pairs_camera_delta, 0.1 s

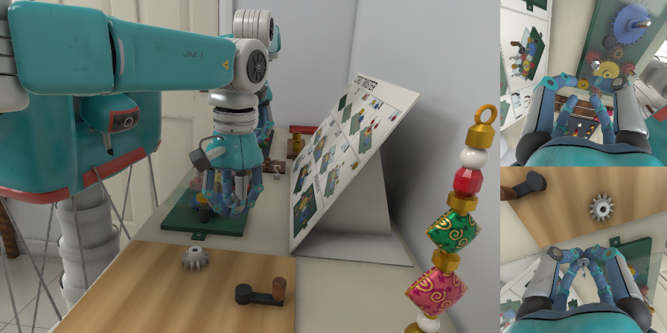R -27 66 505, -3 94 35, -33 -34 88, 10, tips 0 -11 122, 11 0 121, 0 12 122, -12 0 122. L 0 -65 701, -3 94 35, -57 27 -77, 31, tips 0 22 123, 22 0 123, 0 -22 123, -22 0 123. Base. Camera 314, 3 -94 -34

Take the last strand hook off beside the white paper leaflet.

R: position x=+12 y=+31 z=-22 rotation rx=-0.3 ry=+0.1 rz=-0.3 grip=-10 thumb thumb_x=+0 thumb_y=+27 thumb_z=-22 index index_x=-35 index_y=+0 index_z=-33 middle middle_x=+0 middle_y=-38 middle_z=-36 ring ring_x=+36 ring_y=+0 ring_z=-34 | L: position x=-15 y=+17 z=-15 rotation rx=+0.1 ry=-3.3 rz=-1.1 grip=+1 thumb thumb_x=+0 thumb_y=+0 thumb_z=+0 index index_x=+0 index_y=+0 index_z=+0 middle middle_x=+0 middle_y=+0 middle_z=+0 ring ring_x=+1 ring_y=+0 ring_z=+0 | base forward=+0 left=+0 turn_left=+0.0
